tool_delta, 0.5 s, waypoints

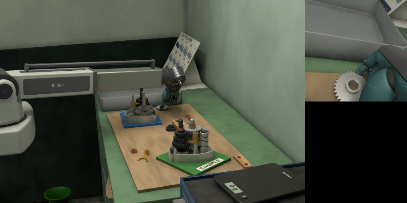R 22 670 1978, -38 93 4, 20 4 98, 29, tips 17 12 122, 15 80 123, 7 32 79, -8 29 72, -17 31 63. Base. Camera 695, -1 31 95, 100 4 0

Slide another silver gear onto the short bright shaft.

R513481471497500507484t500519497i502476497m500499494r500499493l500500494 B500500500
